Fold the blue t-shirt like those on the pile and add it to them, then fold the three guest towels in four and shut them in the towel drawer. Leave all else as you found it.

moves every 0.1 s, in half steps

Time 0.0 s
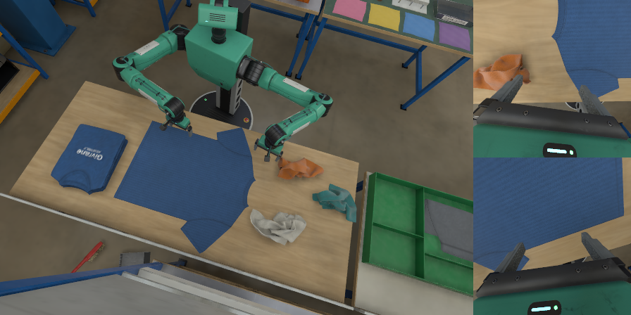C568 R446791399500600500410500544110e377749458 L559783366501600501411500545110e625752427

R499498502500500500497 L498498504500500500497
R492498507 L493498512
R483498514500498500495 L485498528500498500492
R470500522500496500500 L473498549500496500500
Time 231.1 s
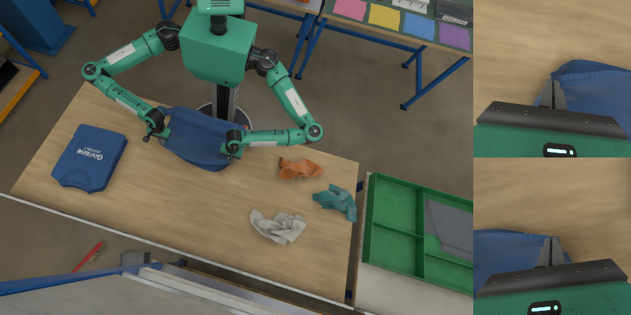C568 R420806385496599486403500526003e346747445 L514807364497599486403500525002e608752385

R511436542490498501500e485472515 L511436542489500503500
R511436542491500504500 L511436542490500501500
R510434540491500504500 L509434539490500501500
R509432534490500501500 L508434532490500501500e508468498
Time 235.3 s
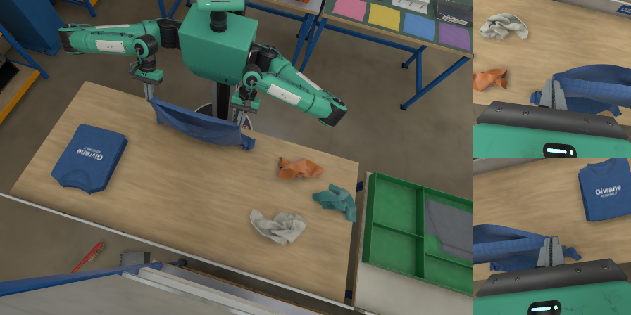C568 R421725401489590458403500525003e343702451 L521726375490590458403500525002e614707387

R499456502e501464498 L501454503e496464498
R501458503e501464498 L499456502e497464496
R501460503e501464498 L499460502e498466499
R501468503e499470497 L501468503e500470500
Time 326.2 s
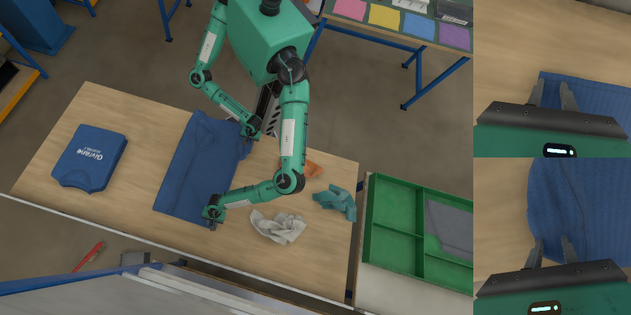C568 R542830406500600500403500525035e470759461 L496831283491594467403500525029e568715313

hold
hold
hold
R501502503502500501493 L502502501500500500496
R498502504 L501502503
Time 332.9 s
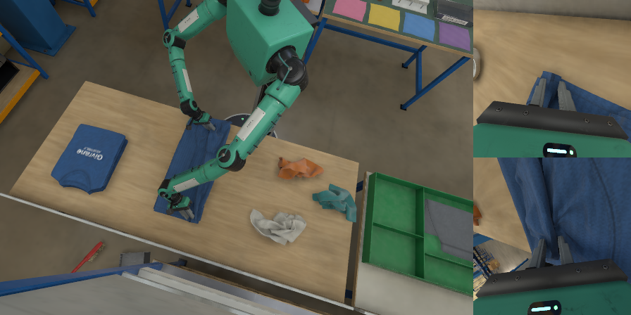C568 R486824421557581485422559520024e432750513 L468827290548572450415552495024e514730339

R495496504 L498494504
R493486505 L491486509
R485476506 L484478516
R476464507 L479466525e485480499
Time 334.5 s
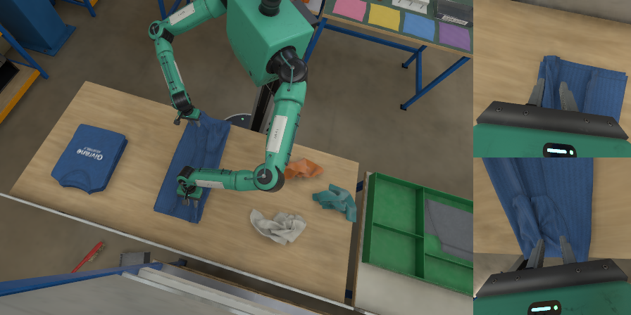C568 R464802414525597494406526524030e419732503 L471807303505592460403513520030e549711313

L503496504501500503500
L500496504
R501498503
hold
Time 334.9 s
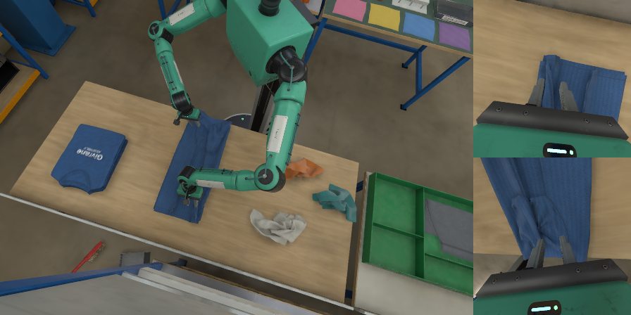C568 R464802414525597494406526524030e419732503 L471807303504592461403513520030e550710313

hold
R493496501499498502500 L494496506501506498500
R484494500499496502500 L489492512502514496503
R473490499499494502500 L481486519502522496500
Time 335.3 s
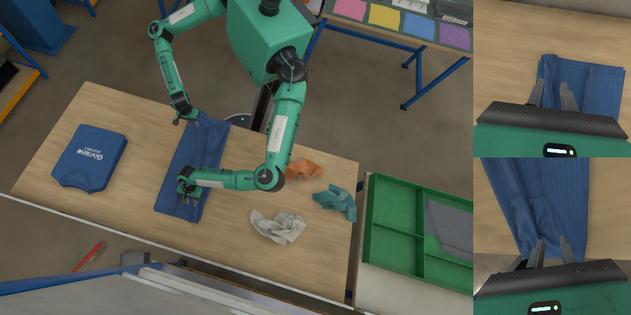C568 R462802414525597494406525523030e419731503 L470807304503592461404514525031e549710313

R468486496501492503500 L476484523502526496500
R463484496500490504500 L473482524501530494500
R462486495500488504503 L471482525502532492500
R459484496498488504500 L470480527504532493500
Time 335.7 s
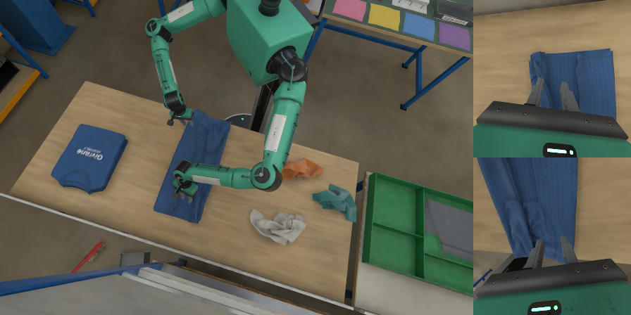C568 R453798412522597496404523514033e417728502 L463803309498593463414518548033e546709313

R460484494498490504500e489476494 L470480527503532495503
R459484496500490504500 L470480527503534495500
R460484494500490504500 L470482527504534493500e473484504
R462484495500490504500 L471482528504532493500
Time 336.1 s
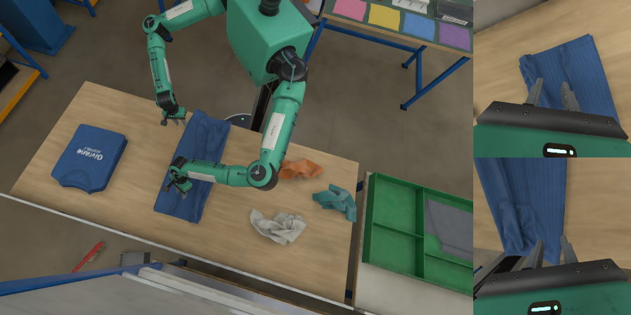C568 R444795411520598497402520507033e415723501 L456799314494594467430520569036e542706314

R459484496498488504500 L470480527503532495503
R459484496498488504500 L471482528503532495500
R459484496500490504500 L471482525504532493500
R460484494500490504500 L470482527504532493500
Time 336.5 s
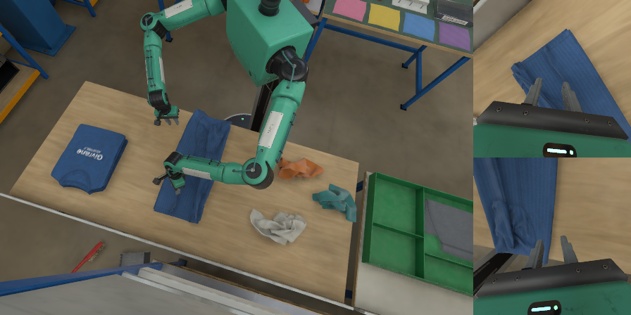C568 R435792409517598498402517498033e414720500 L449796320491595471450520584039e538704315

R462484495500490504500 L470482527501534494503
R461484497500488504500 L472480526501534494500
R459484496500488504500 L472480526504532493500
R459484496498490504500 L470482527504532493500e469488511
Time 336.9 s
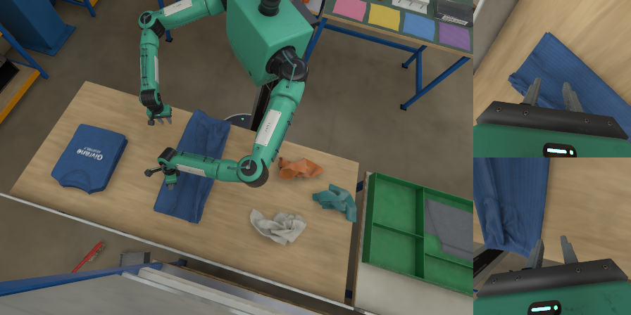C568 R427789408515599499402515491033e413717499 L444793324489596475470520593042e533702316

R460484494498490504500 L470482527503532495500
R460484494500490504500 L470480527503534495500
R460484494500488504503 L472482526504534493504
R460484494499488506500e497482489 L471482528504532493500
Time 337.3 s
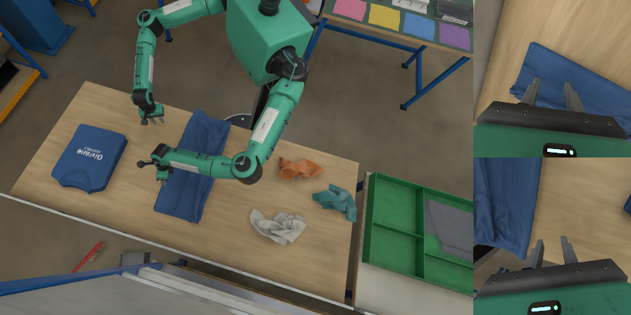C568 R418786406513599500402512483033e412714497 L437789329488597481496519598046e527700318

R462484495499490506500e497482485 L471482528503532495500
R459484496500490504500e498484487 L470480527503532495500
R461484497498488504500 L471480525504532493503
R462484495498488504500 L470480527504534493500
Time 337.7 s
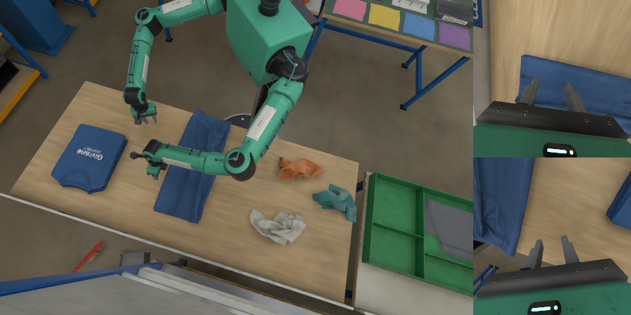C568 R409783405509600500404509474036e411710495 L430786335489598487521515597049e521699321

R460482494500490504500 L471482528503534495500
R460484494500490504500 L472482526501532494500e464490521
R462484495500490504500 L472482526501532494500
R462484495500490504500 L470480527503532495500
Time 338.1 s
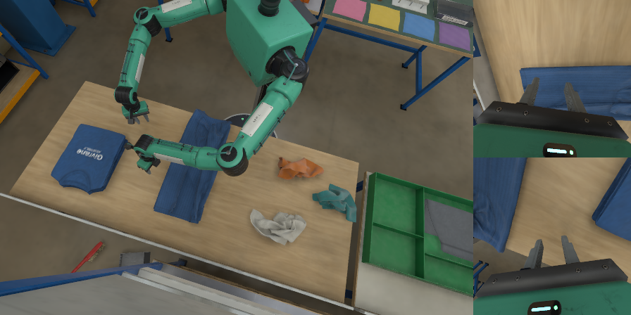C568 R399780403506600501406506466036e411708493 L422782341491599492548511587049e514697324

R459482496500488504500 L471482528504532493504
R459484496498488504500 L472482526504532493500
R462484495497490505500 L472482526503534495500
R462484495499490506500 L472482526503534495500
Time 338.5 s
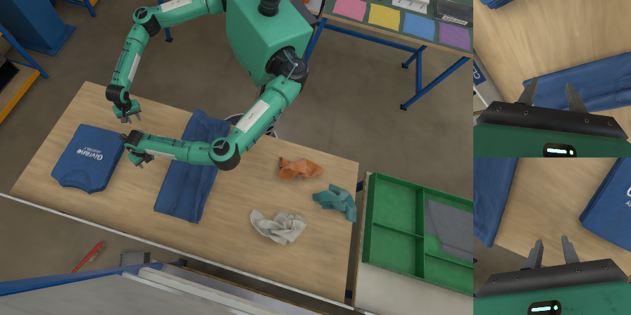C568 R391777402504600500409504459036e411706490 L416779345494600496567507574053e508697329

R462484495500490504500 L472480526503532495500
R464484494500490504500e504484475 L473482524503530495500
R466486495500490504500 L476484523503528495503
R472488496500492504500 L482488520502522496500
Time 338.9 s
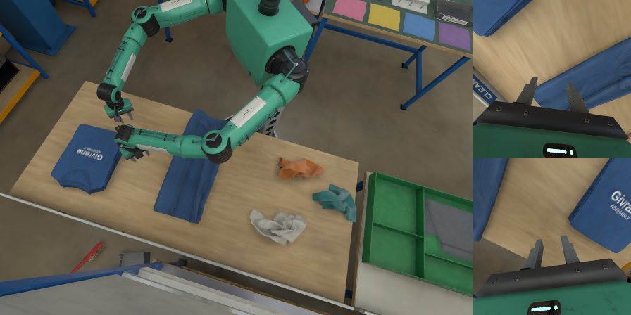C568 R382774400501600500413501451036e411702487 L409775351499600500583501555056e500696335

R483492498499494502500 L488490514499516497500
R493492501 L494492506501508498500
hold
hold
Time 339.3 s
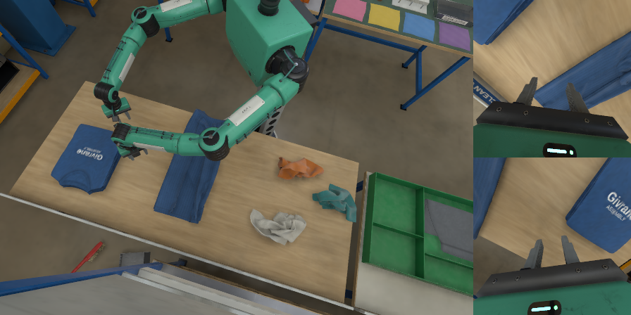C568 R380773400500600500414500449036e412702486 L408774352500600501586500551056e498696338

hold
R502498501
hold
B501499502
B502495510
B504490521
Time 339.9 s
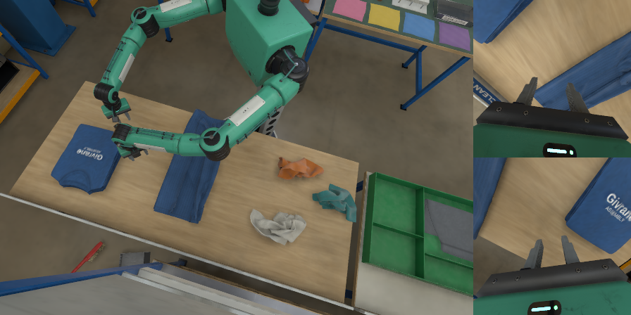C568 R380773399500600500414500449036e411702484 L408774351500600501586500551056e499696337

B507484533
B510480543
B512475552
B514472560
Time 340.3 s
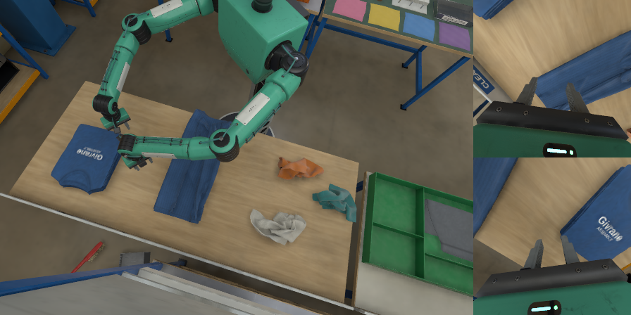C568 R382773385500600500420500440036e402702472 L415774341500600500580500560056e508696337

B516469568
B518466573
B518464576
B518464577
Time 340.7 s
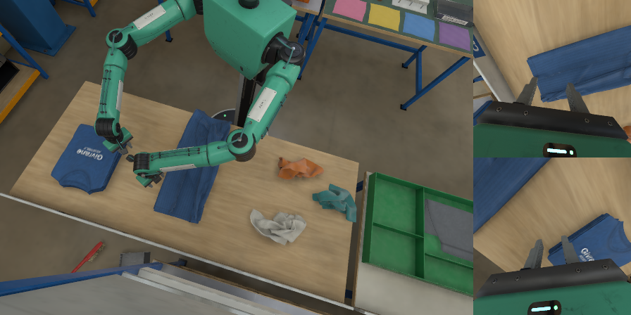C568 R391773356500600500437500422036e391702447 L434774320500600500563500578056e524696339

B519464577
B519465576
B517466573
B515469567
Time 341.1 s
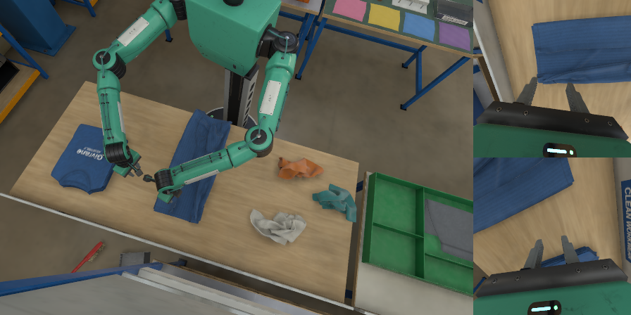C568 R404773333500600500454500411036e385702420 L453774307500600500546500589056e539696344

B514472561
B513475553
B510479544
B507484534
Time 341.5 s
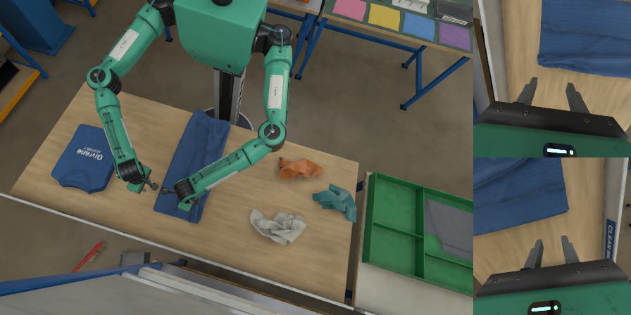C568 R421773315500600500472500404036e385702399 L474774299499600500528500596056e550696350

B505490522
B503495511
hold
hold
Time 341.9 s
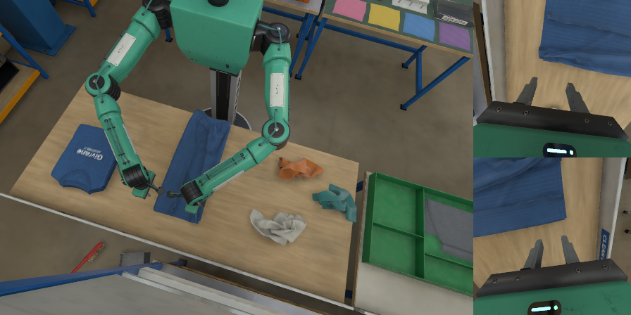C568 R425773311500600500476500403036e386702394 L479774298499600500524500597056e552696352

hold
hold
hold
R501502503 L501502503
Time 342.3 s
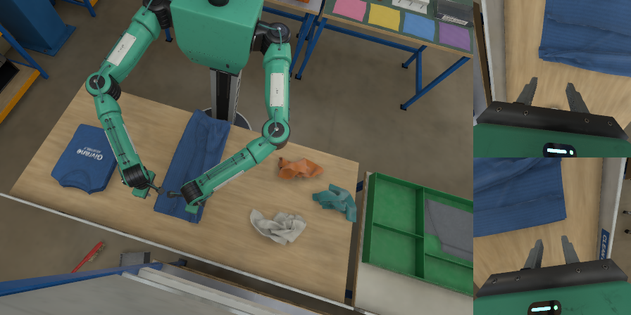C568 R425773311500600500476500403036e386702394 L479774298499600500524500597056e552696352

R501512503e509518496 L501512503e490518501
R501526503e509532496 L501526503e491534500
R501538503e509544496 L501538503e491546500
R499546502e509550496 L501546503e490550501
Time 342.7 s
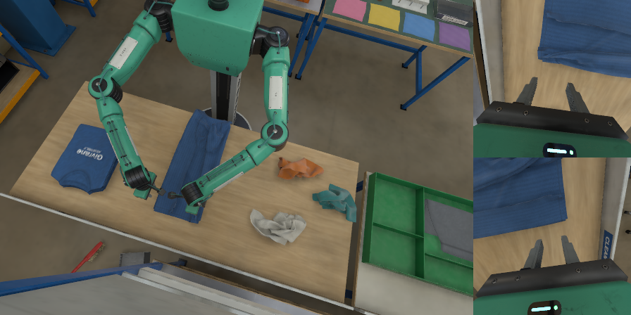C568 R425779311500600500476500403036e386708394 L479780298499600500524500597056e552702352

R501552503e511552497 L501552503e489554503
R500546504e511548497 L501546503e490550501
R500540504e509544496 L501538503e490544501
R500538504e509542496 L500538504e490544501
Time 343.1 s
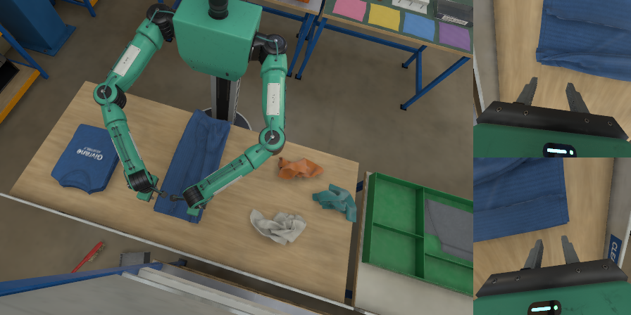C568 R425790311500600500476500403036e386718394 L479791298499600500524500597056e552712352

R501534503e509540496 L500536504e490542501
R501532503e509538496 L501532503e491540500
R501532503e509540496 L502532501e491540500
R501534503e509540496 L501534503e491540500
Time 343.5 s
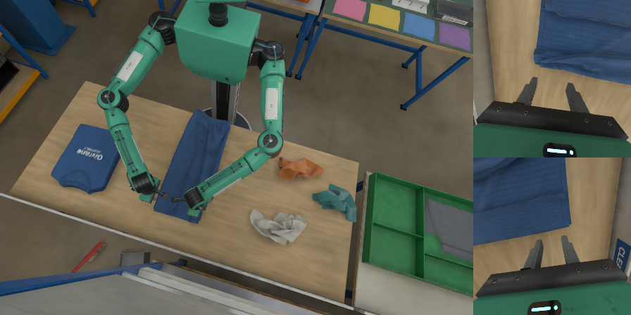C568 R425798311500600500476500403036e386726394 L479799298499600500524500597056e552720352

R501538503e509542496 L501538503e490544501
R499536502e509542496 L501536503e490544501
R499534502e509540496 L501534503e491542500
R501530503e506538497 L501530503e493538501
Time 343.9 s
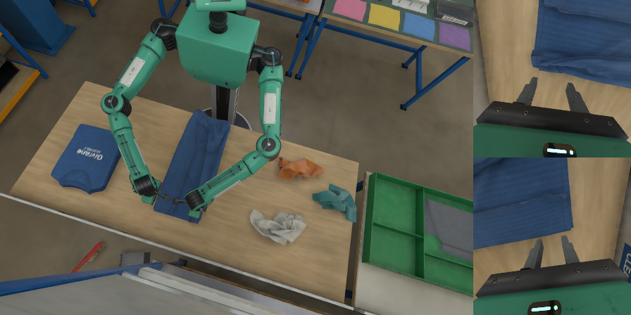C568 R425805311500600500476500403036e386734394 L479806298499600500524500597056e552729352

R501522503e505534496 L501522503e494534499
R501508503
hold
hold
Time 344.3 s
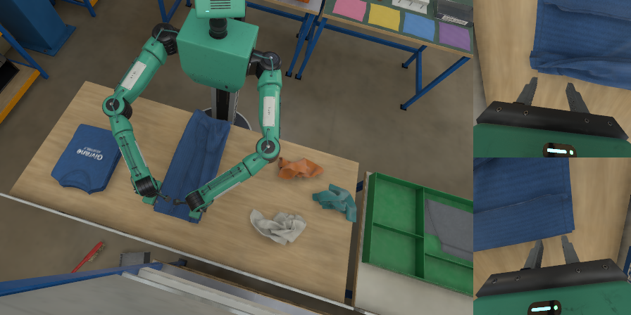C568 R425810311500600500476500403036e386738394 L479810298500600500524500597056e552732352

hold
hold
R496500500 L504506500501500503500
R487500500 L508514498502500505500
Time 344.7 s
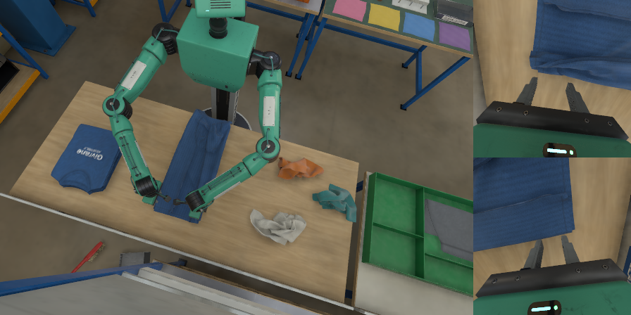C568 R425810311500600500476500403036e386738394 L479811298499600500524500597056e553733352

R479500498 L515526494502500508500
R472502496 L515536494503502511500
R469504495500502500500 L512542495502502513500
R468504496 L506542497501500514500
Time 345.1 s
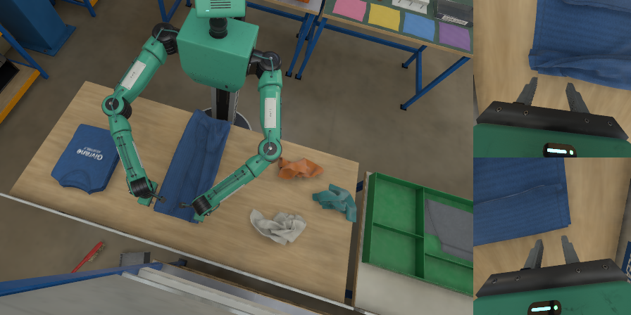C568 R419810310500600500475500403036e385739395 L482818296491600503525500597056e556738353

R469506499 L500542500501500510500
R472506501 L496540503
R478504502 L494530503
R486502501 L493520505
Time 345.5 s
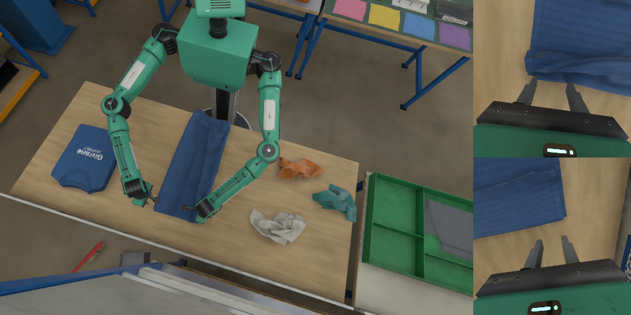C568 R413812309500600500475500403036e383739396 L481827296487599504525500597056e554744354

R493500501 L488508505
R499500502 L483502507
L476500510e470500502
L468500512e464502503
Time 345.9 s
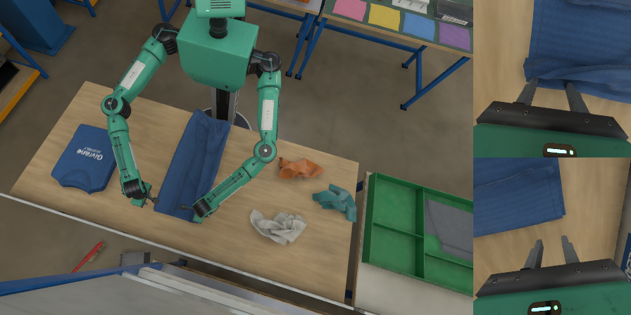C568 R412812309500600500475500403036e384740396 L477829297487599504525500597056e551745355

L461498513e460502503
L458498514
L459496512
L461498513
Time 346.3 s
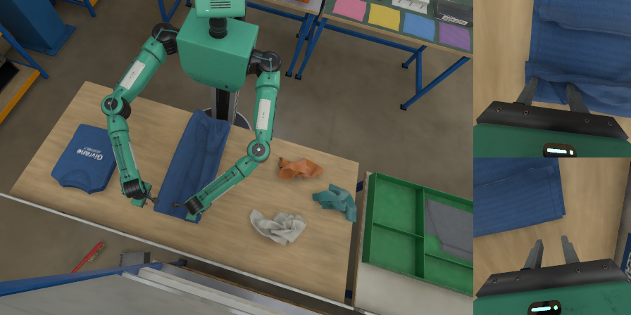C568 R412812309500600500475500403036e384740396 L470829299487599504525500597056e544745355

L460498515
L460496515499500502495
L463488510
L469478506500500500497
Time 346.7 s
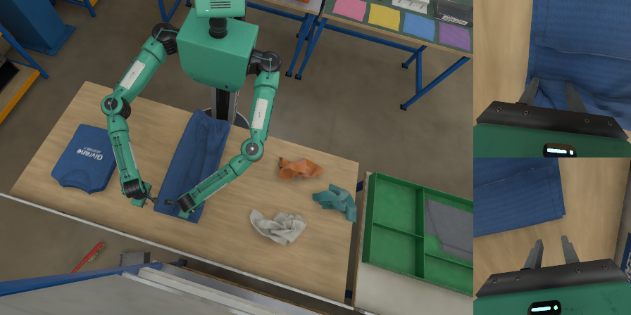C568 R412812309500600500475500403036e383740396 L460828301486599503525500597051e537746356

R504498502 L481466501499500497500
R506498501 L497460496498500492500
R512500499 L511458492497500489500
R517500498 L521462491497500489495e490474497
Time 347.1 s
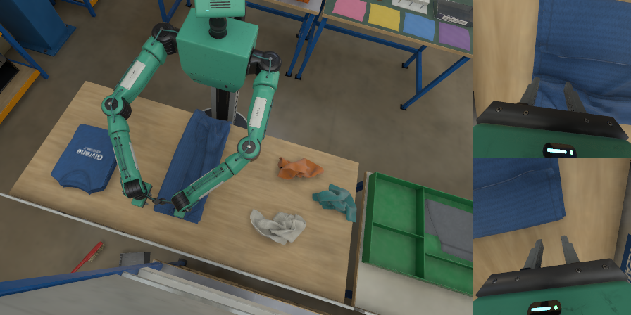C568 R413813308500600500475500403036e384740395 L458821300492600502525500597048e534741355

R522502494 L529466488497500489500e496474495
R524502493 L534470487497500489500e497482496
R527504492 L537482486498500492500e502490496
R527502492 L540492485500500496496
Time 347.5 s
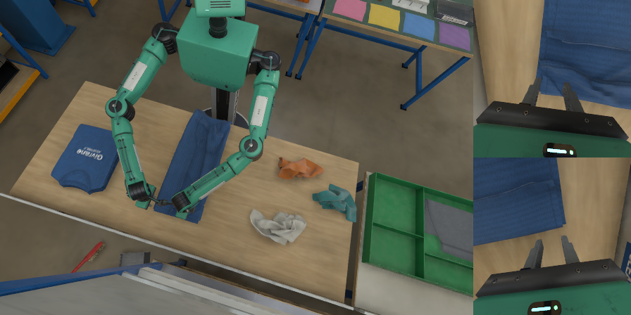C568 R417813307500600500475501403036e389740393 L463815297498600500525500597043e536736354

R526502494 L537500486
R522500494 L534502487
R518502496 L528504490
R512500499 L519502494
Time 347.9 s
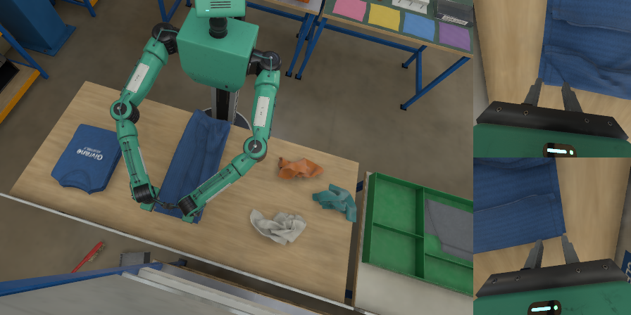C568 R422815305500600501475501403036e394741391 L471816293500600500525500597039e540736353

R506498501 L510500499498500499500
hold
L503498504
hold
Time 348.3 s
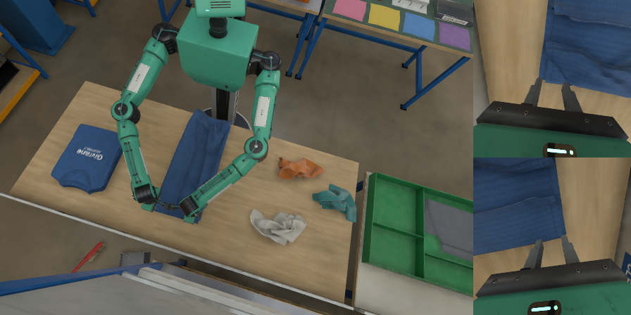C568 R423815304500600500475501403036e394741391 L473816293500600500525500597039e541736353

hold
hold
L501498503
R503496504
L503498504
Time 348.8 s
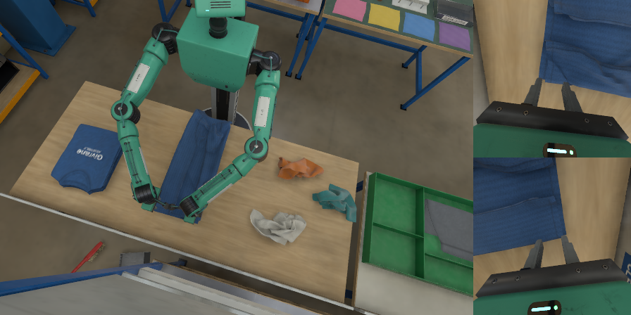C568 R424815304500600500475500403036e394741391 L473816293500600500525500597039e541737353

hold
R501498503
L501498503
R503502504499500502503 L502502505
R505508507 L504508509
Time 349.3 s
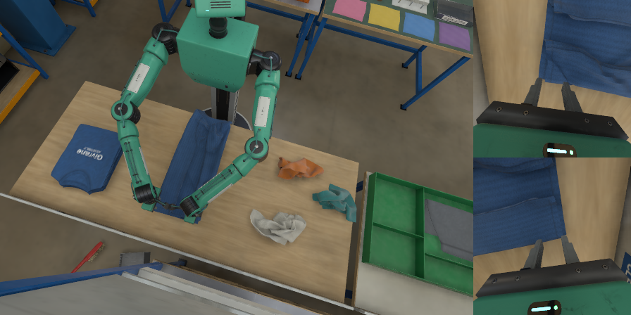C568 R424815304500600500475500403039e395741391 L473817293500600500525500597039e541737353

R507518513 L509518514
R508530515 L511530517
R507540513 L509538516
R505542507e522520496 L506542510
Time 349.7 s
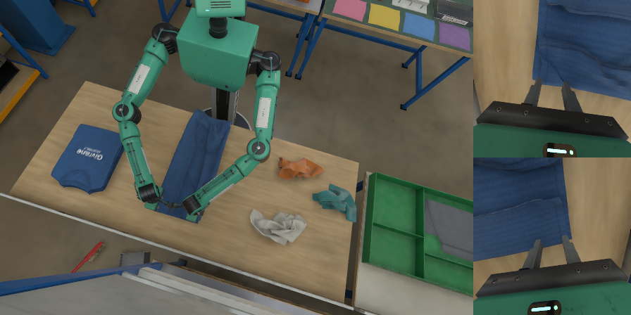C568 R425820306500600500475500403039e395745392 L475822295500600500525500597039e544740354

R501536503500500500503e525514495 L503540506
R499526502 L500528504
R501514503 L501514503
R501504503
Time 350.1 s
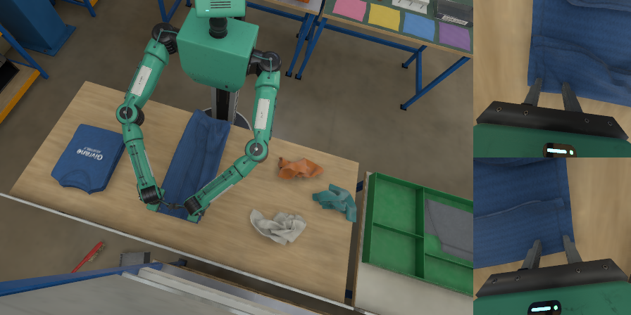C568 R425828307500600500475500403042e397747392 L475830296500600500525500597039e542744355

R501498503498500499497 L501498503500500500497
hold
hold
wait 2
R501500503 L501500503
